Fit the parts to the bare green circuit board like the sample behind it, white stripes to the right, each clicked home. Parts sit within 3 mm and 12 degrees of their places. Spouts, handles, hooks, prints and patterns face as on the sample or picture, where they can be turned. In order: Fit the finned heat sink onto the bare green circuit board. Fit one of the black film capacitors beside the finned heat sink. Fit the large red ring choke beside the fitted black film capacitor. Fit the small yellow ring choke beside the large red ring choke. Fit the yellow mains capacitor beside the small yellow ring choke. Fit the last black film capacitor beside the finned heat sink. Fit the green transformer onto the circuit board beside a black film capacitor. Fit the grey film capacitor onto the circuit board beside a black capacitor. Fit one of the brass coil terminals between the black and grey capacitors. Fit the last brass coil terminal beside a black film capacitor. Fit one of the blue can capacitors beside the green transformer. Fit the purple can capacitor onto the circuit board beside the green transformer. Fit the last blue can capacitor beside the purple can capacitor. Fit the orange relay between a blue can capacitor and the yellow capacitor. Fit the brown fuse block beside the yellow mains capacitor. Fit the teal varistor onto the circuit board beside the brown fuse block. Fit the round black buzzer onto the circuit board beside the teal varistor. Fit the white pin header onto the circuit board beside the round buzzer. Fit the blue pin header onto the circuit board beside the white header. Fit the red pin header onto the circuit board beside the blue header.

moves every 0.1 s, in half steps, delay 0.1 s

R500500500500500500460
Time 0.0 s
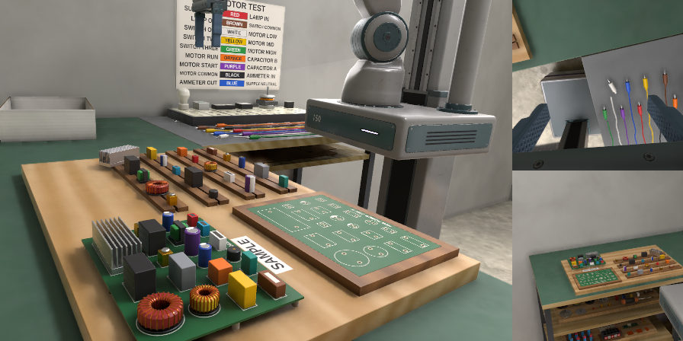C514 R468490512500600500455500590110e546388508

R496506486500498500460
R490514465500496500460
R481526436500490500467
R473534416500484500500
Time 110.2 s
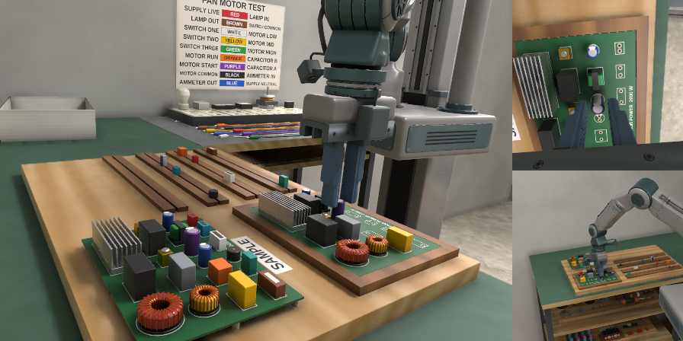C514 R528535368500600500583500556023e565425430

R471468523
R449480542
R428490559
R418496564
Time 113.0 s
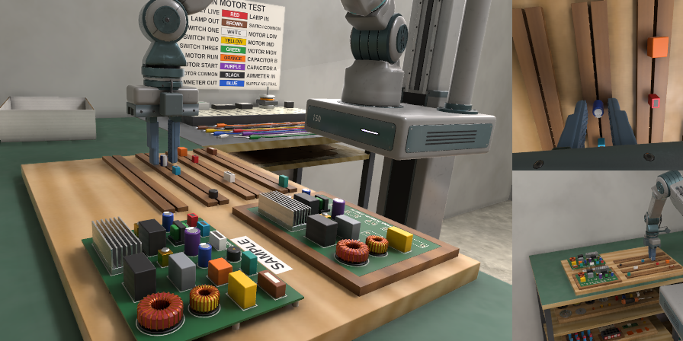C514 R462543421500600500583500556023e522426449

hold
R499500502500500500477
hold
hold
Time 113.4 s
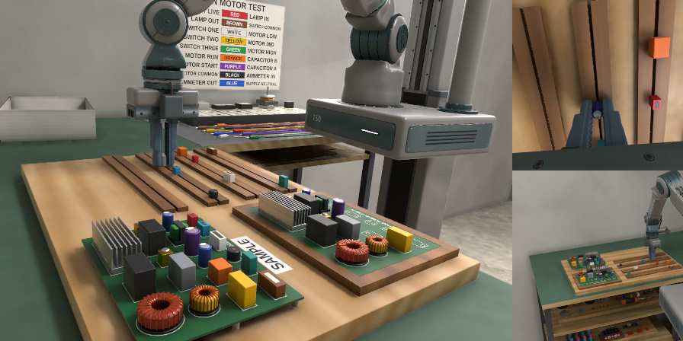C514 R462543421500600500583500556010e522426449

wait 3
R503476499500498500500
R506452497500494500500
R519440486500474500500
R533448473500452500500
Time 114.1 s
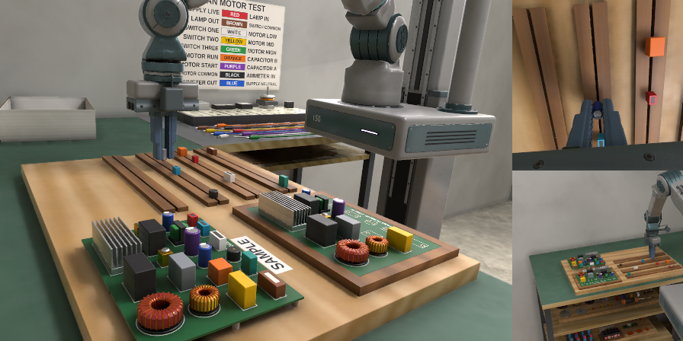C514 R463537420500600500581500559011e525421451

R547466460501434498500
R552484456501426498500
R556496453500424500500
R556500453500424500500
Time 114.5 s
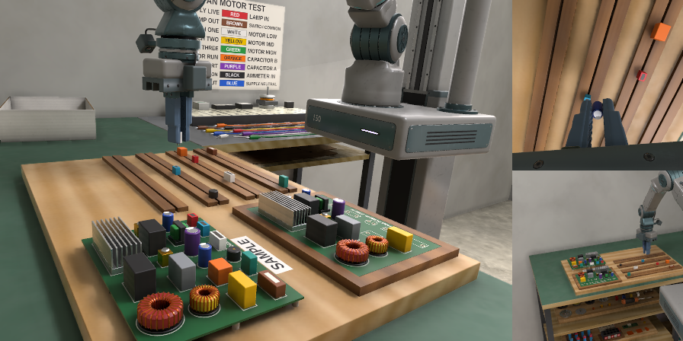C514 R472531412500600500544500590010e529416452

R558500454500424500500
R556500453501424498500
R556500453501424498500
R556500453500424500500
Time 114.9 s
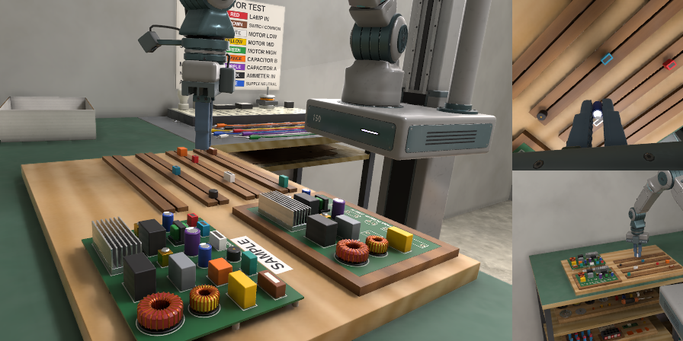C514 R484531402500600500491500600010e532416451

R556500453498424499500
R558500454498424499500
R556500453500424500500e512504486
R556500453500424500500e513504484
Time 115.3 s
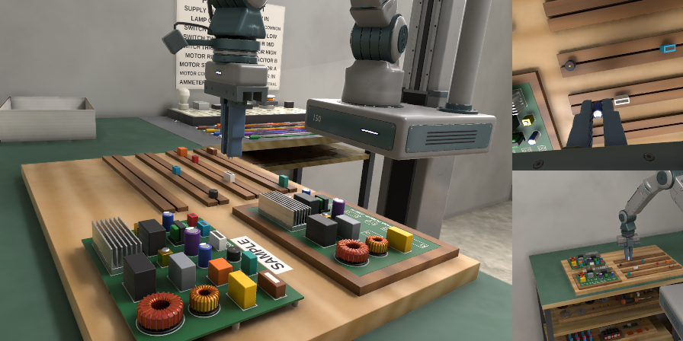C514 R496531393500600500440500580010e534416449

R556500453501424498500
R555500455501424498500
R555500455500424500500
R558500454500422500500
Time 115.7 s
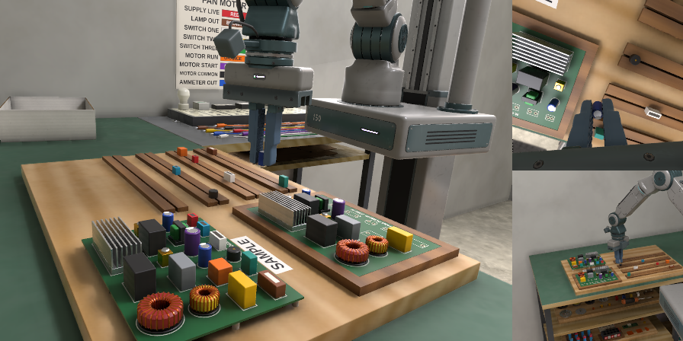C514 R507531383500600500407500537010e535417446

R558500454500422500500
R556502453500424500500
R556502453498424499500
R556504453501426498500
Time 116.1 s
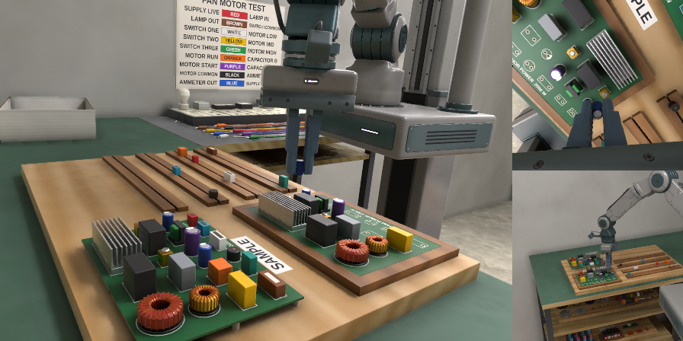C514 R519531373500600500402500482010e536421442

R552506456500438500500
R547512460500456500500
R537514470498476499500
R523516483
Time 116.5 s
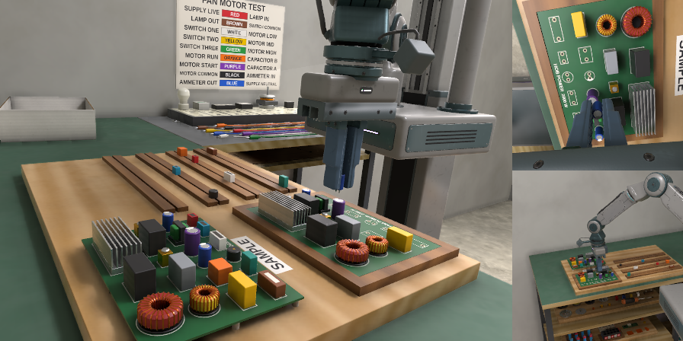C514 R530533365500600500416500445010e538426437

R509510491
R504504497500500500500
hold
hold
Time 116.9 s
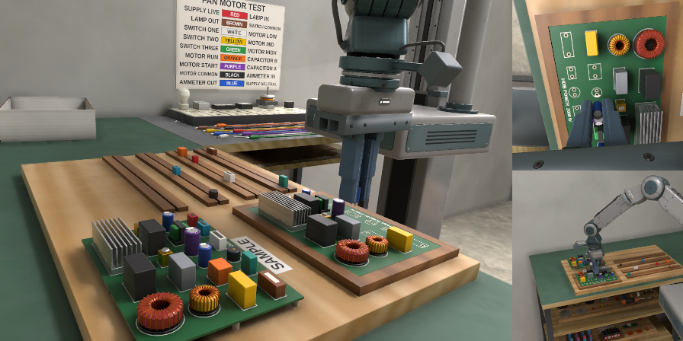C514 R532535363500600500417500444010e538427436

R500510500
R501520498
R504526497
R504524497
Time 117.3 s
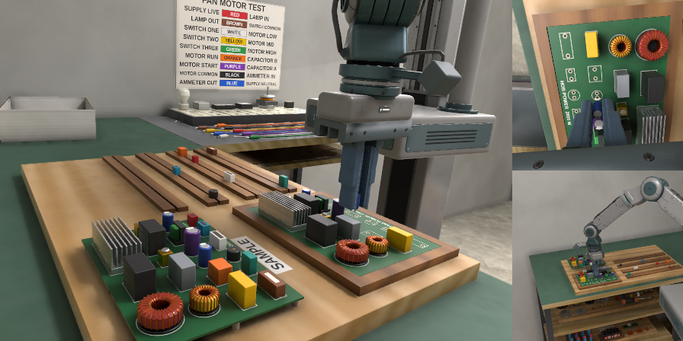C514 R532538363500600500417500444010e538429435

R503520499
R501516498
R500512500
R500510500
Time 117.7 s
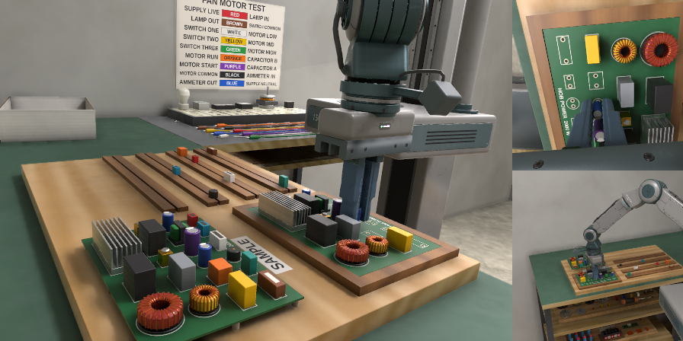C514 R532542362500600500417500444010e538431434

R500506500
hold
R499504502502500501500
hold
hold
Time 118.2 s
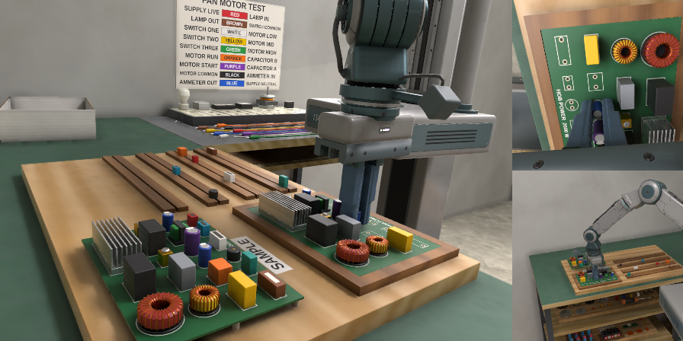C514 R532542362500600500417500444010e538431433

R500514500
R500524500
R500532500
R500542500
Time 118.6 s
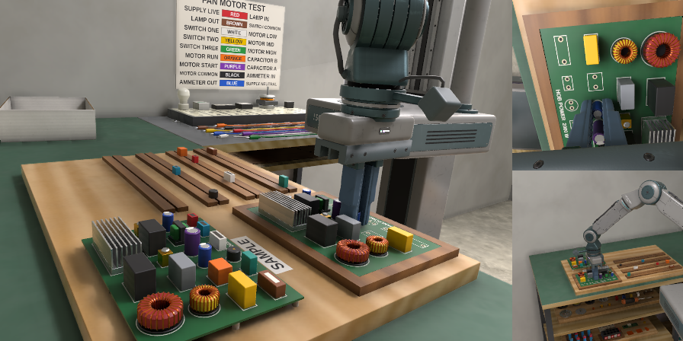C514 R532542362500600500417500444010e538432433

hold
R500544500
hold
hold
R500522500
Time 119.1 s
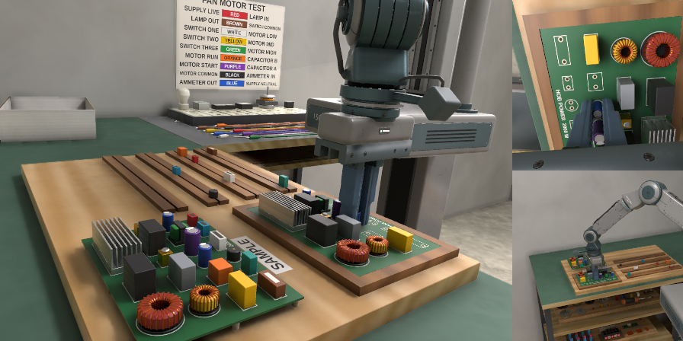C514 R532542362500600500417499444010e538432433

R500504500501500498510
R500500500501500498509
R500500500500500500500
hold
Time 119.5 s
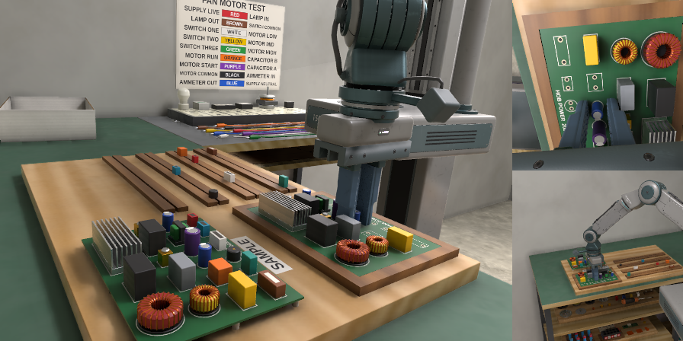C514 R532543362500600501417501444019e538432433

hold
hold
R499476502
R499454502
R497446505
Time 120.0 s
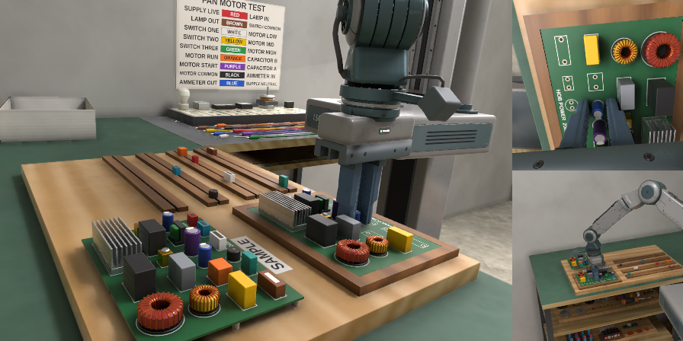C514 R532539362500600500417500444019e538429435

R490454513
R472470535
R451482560
R436492579
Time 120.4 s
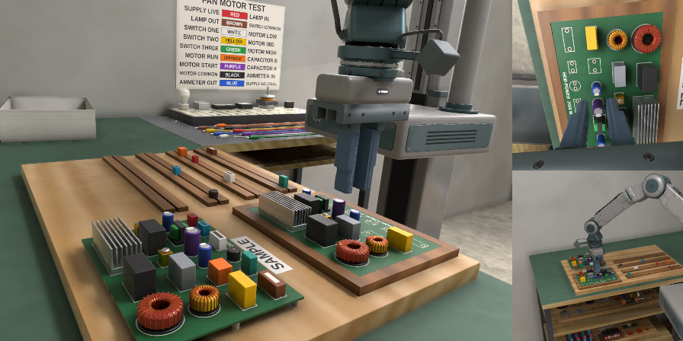C514 R529531367500600500417500444019e536422441

R429498586500500500505
R425500589
R425500589
R427500590
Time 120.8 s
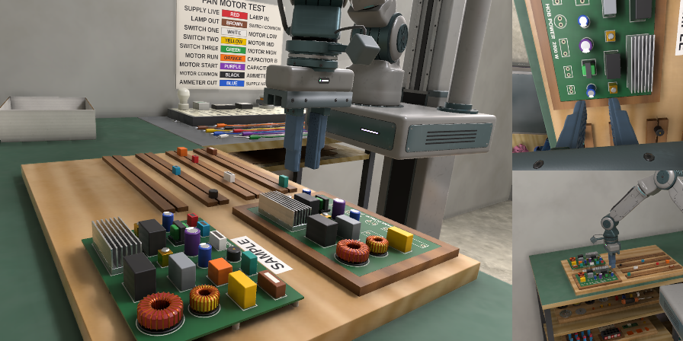C514 R514531385500600500417500444024e529415453

R427500590
R427500590
R425500589
R427500590
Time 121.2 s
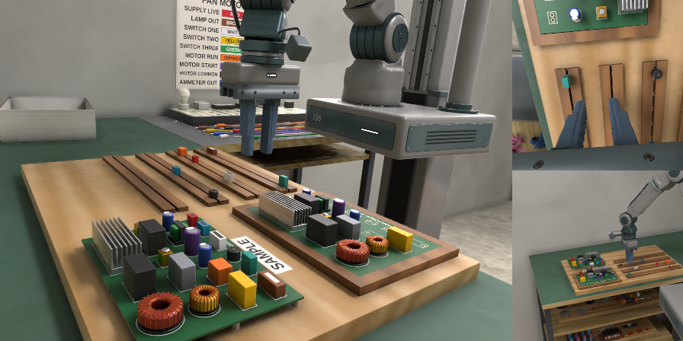C514 R498531403500600500417500444024e522411465

R427500590
R425498589
R425500589
R428502588501500498500
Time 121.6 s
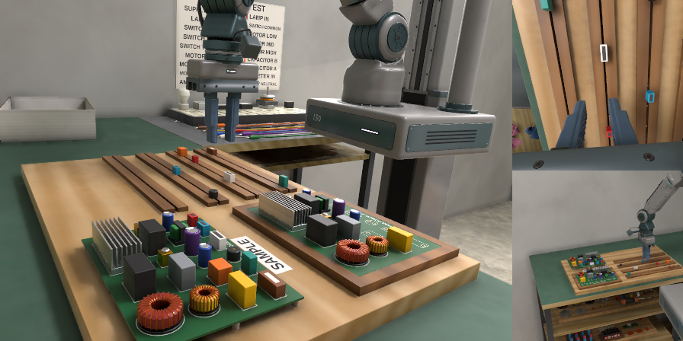C514 R483530422500600500417500444024e516410476

R430504585
R438508573
R451514560
R467520539
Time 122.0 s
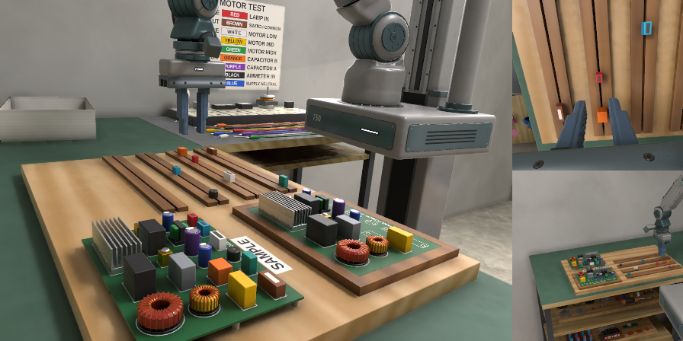C514 R469532438500600500417500444024e511411485

R481524522
R492518510
hold
hold
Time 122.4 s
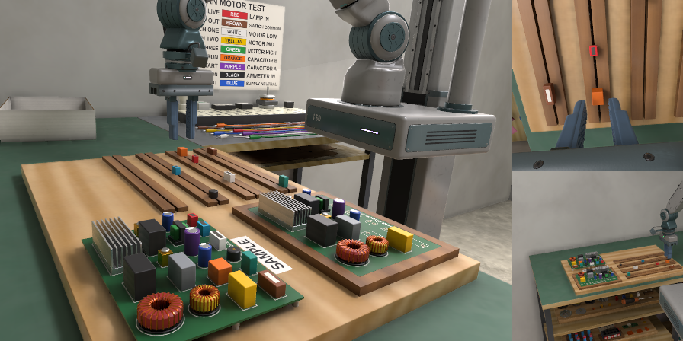C514 R465536443500600500417500444024e508413486

hold
R502518497
R503534495
R502540497
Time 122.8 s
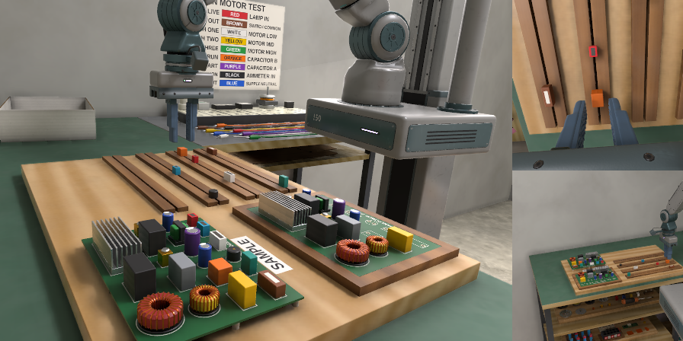C514 R466539442500600500417500444024e507415485

R500530500
R501516503
R502506501
hold
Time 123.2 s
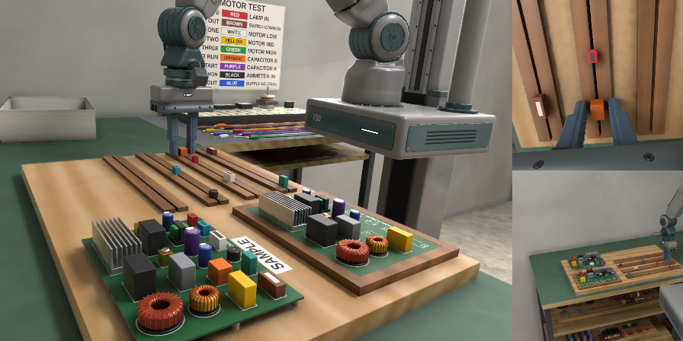C514 R466543442500600500417500444024e505417484

R500500500500498500476
hold
hold
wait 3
R501476498
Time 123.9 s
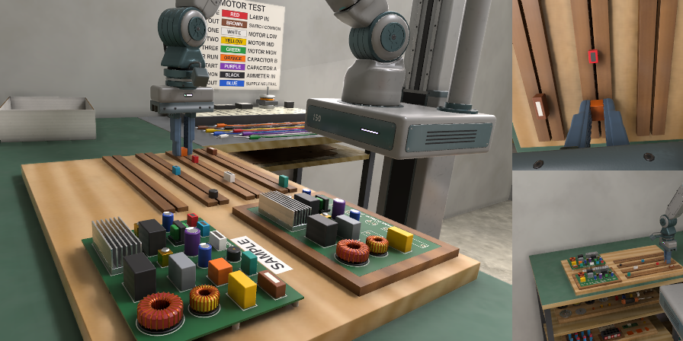C514 R466543442500600500418500443013e505417484

R504452493
R519440478
R534446459
R554466436
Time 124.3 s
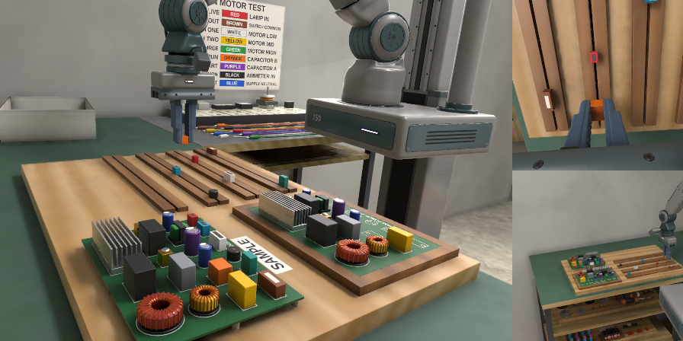C514 R468534439500600500418500443013e511411484

R567486421500500500500
R572498412
R573500410
R573500410
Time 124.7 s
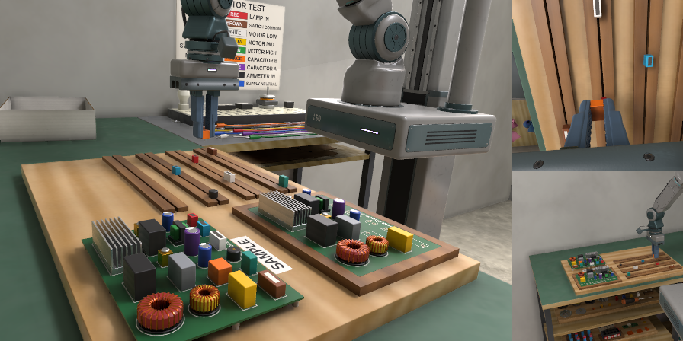C514 R482531423500600500418500443013e517410474

R573500410
R573500410
R572500412
R572500412
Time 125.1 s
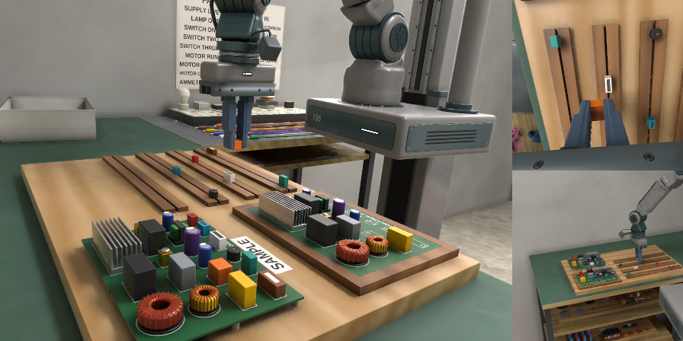C514 R497531404500600500418500443013e523412462

R573500410
R573500410
R575500411
R572500412499500502500
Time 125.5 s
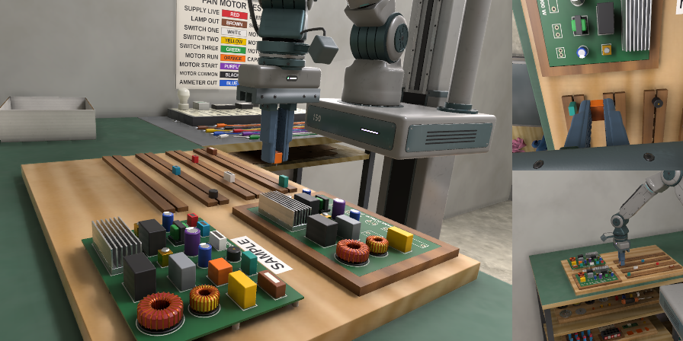C514 R513531385500600501418501443013e530417450

R572500412
R570500415
R564502421
R555508434
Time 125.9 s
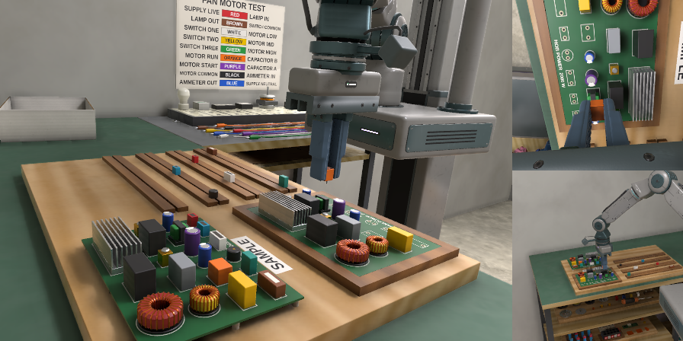C514 R527531368500600501418500443013e537424439

R544512446
R529514464
R516514479
R507510492
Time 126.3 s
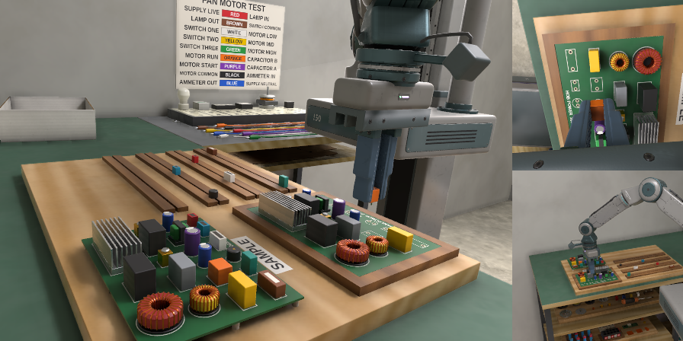C514 R536534358500600501418500443013e541430433

hold
hold
hold
R501512498
R502522497500502500500
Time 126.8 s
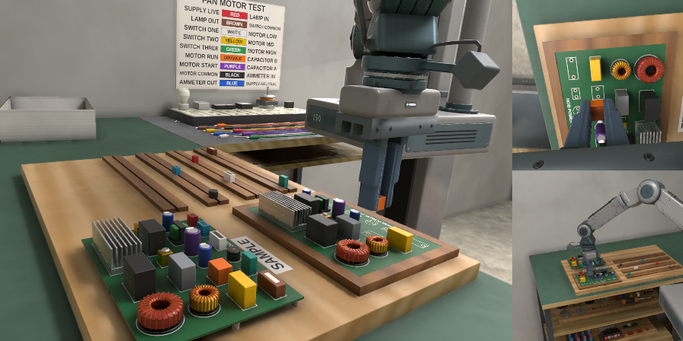C514 R536534357500600500418500443013e541431432

R502528497
R502524497
R502520497
R501518498
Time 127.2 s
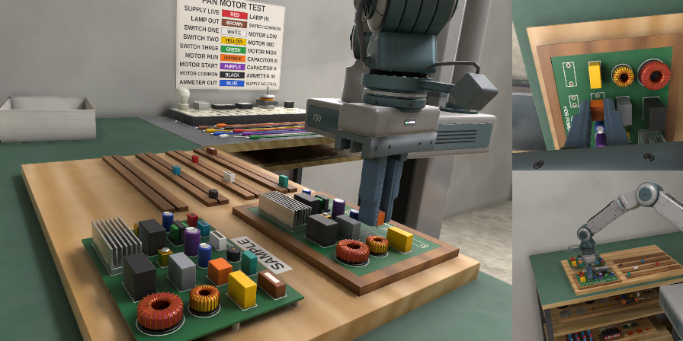C514 R537540356500600500417500444013e541434430

R500514500
R499510502
R499512502
hold
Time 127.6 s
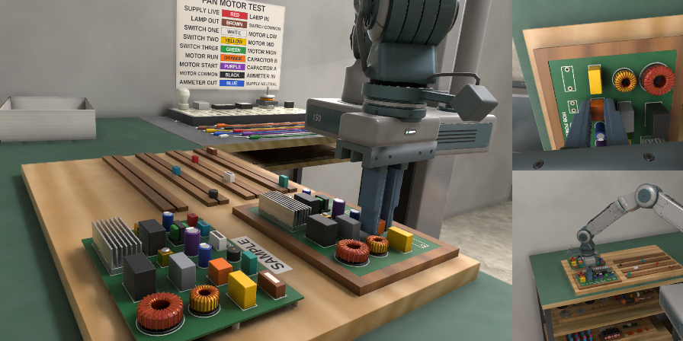C514 R537541356500600500417500444013e541435430

hold
R499504502
R499496502
R498492503
R496490503
R497498501
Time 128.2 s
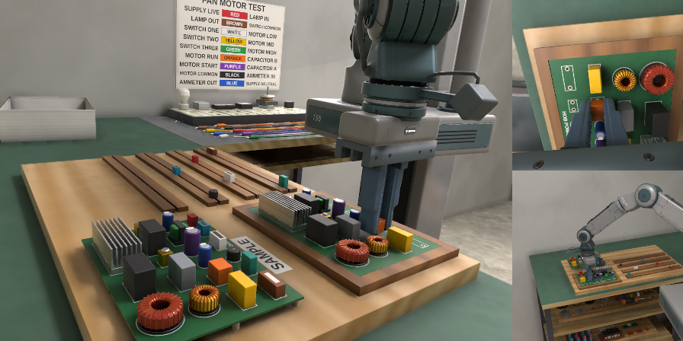C514 R537540356500600500417500444013e541434431

R500506500
R503510499
R500508500
R500508500
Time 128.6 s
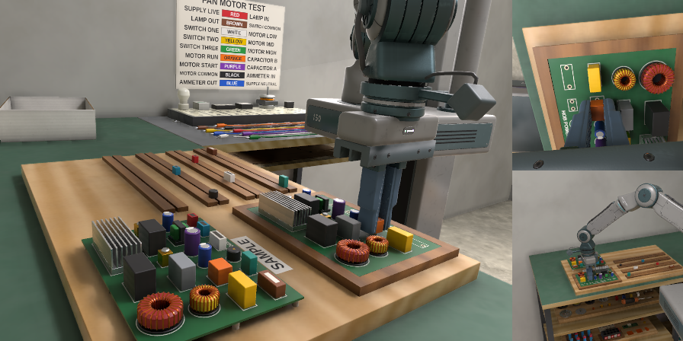C514 R537541356500600500417500444013e541435430

R500508500
hold
hold
R500516500
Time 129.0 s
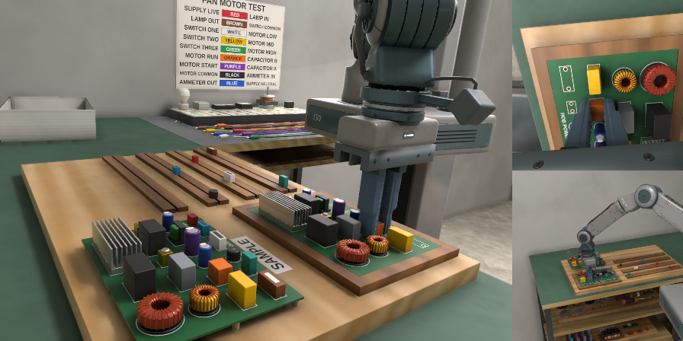C514 R536542356500600500417500444013e541435430

R500526500
R499536502
R499546502
hold
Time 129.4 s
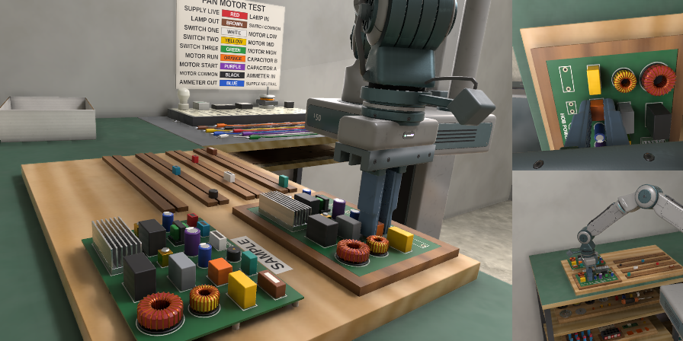C514 R537542356499600499417499444013e541436430

R499546502
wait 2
R500524500
R500504500501500498510
R500500500501500498507
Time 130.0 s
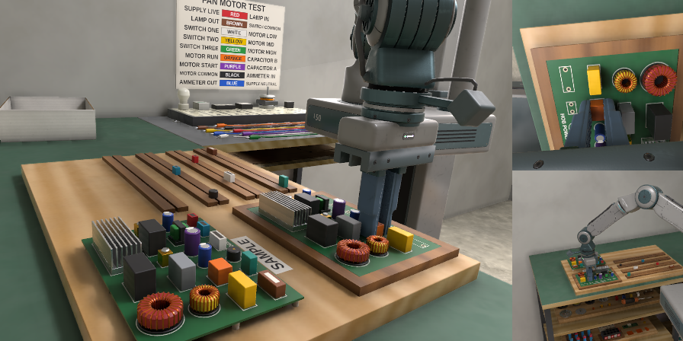C514 R537542356500600500417500444013e541435430

hold
hold
hold
hold
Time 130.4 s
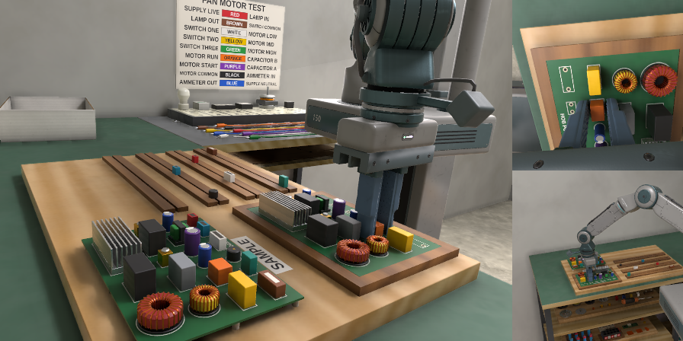C514 R537542356500600500417501444020e541435430

R499478502
R499456502
R498446503
R494454510
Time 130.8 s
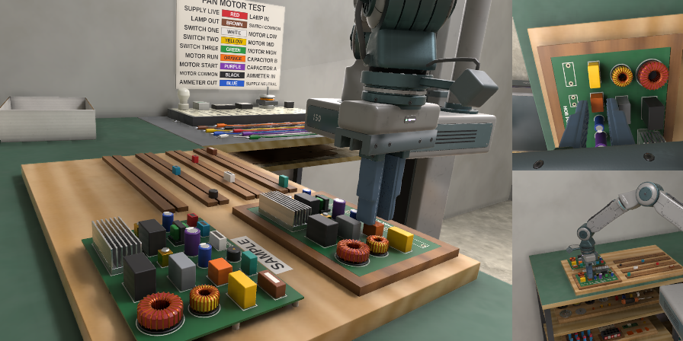C514 R536535356500600500417500444020e541431432

R479466534
R464478560
R450490582
R445498591
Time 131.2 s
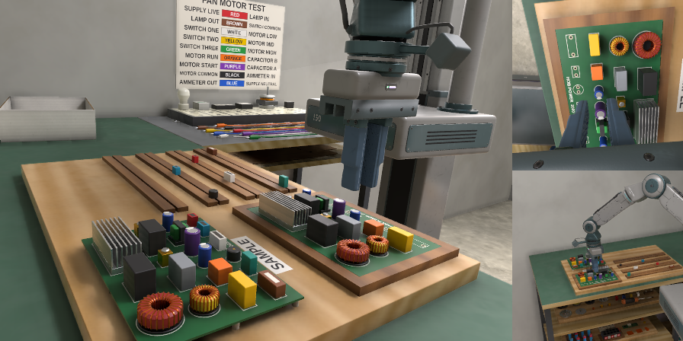C514 R530530367500600500417500444020e537422440

R443500594
R443500594
R443500594
R443500594
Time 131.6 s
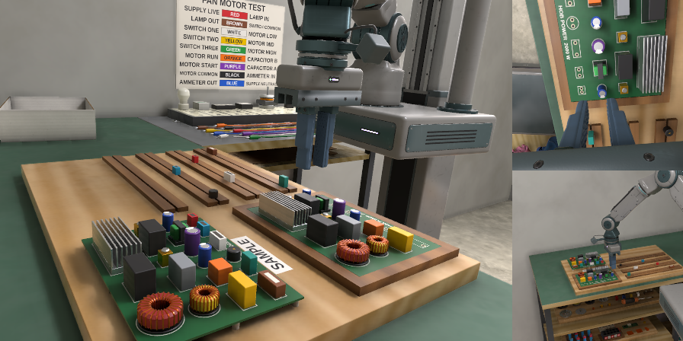C514 R518530386500600500417500444020e532414452

R443500594
R443500594
R445500595
R445500595
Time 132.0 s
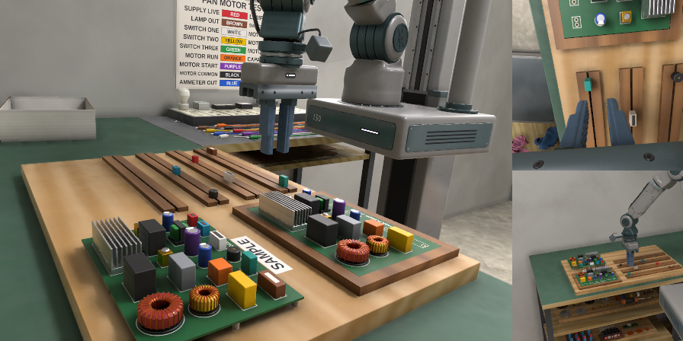C514 R506530406500600500417500444020e527408464

R443500594
R443500594
R443500594
R445500595
